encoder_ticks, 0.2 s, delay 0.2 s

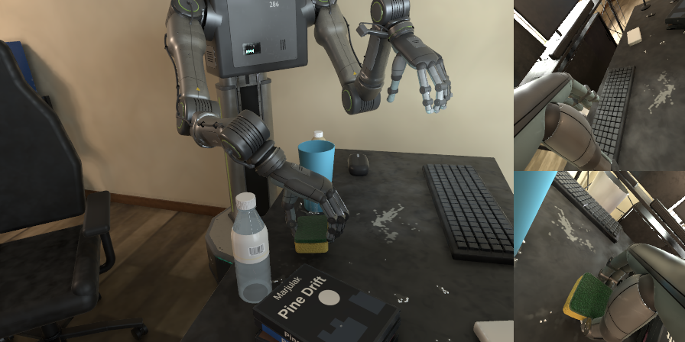R joints 48 18 54 49 -74 -56, 824 -229 48, 10 2 -99, 54 84 7, 55, tips 19 18 149, 25 91 149, 5 90 149, -15 87 145, -33 88 130. L joints 46 -1 108 -5 -115 11, 695 137 232, 0 0 -100, -100 0 0, 114, tips 18 13 147, 25 -124 148, 5 -124 149, -15 -125 145, -33 -123 122. Torso joints 686. Camera 1369 -561 471, -85 34 -41, 40 91 -8
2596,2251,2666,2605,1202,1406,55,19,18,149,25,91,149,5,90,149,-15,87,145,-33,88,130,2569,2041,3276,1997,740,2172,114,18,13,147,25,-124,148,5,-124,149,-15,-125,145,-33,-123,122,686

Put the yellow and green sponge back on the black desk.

2602,2258,2651,2623,1191,1376,40,18,23,148,25,90,149,5,90,149,-15,85,145,-33,88,130,2569,2041,3276,1996,740,2172,114,18,13,147,25,-124,148,5,-124,149,-15,-125,145,-33,-123,122,686
